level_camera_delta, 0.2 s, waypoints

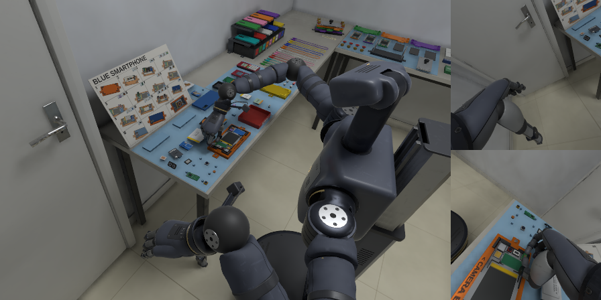R 6 777 836, 4 100 -3, -57 0 -82, 1, tips 18 35 106, 18 58 108, 7 44 66, -10 42 58, -22 41 53. L -64 581 274, 0 100 0, 93 0 -37, 96, tips 15 12 123, 21 -106 124, 4 -106 125, -13 -107 122, -28 -104 102. Base. Camera 800, 5 69 72, 100 -7 0

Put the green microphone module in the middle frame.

R500504500500501500499t500504498i501496497m500500500r500499500l501499501 L500500500 B500500500
